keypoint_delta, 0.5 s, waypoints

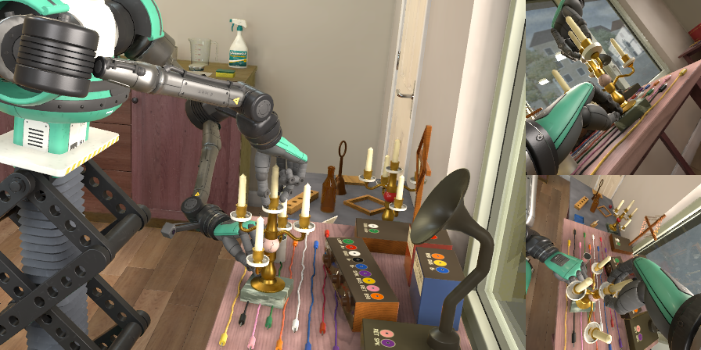R 44 429 1141, -1 100 0, 63 1 78, 26, tips 15 26 124, 24 67 126, 6 67 125, -10 39 65, -21 39 59. L 27 601 1179, 53 64 -55, -44 77 46, 0, tips 16 -46 123, 25 -50 126, 6 -49 125, -10 -42 60, -22 -40 55. Base. Camera 703, 2 32 95, 100 -6 0

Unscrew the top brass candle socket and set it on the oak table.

R500500502488500531513500470t500500500i500501500m500500500r500501501l500500500 L500501500500501500500501500t499499499i498506498m500503498l500500500 B500500500
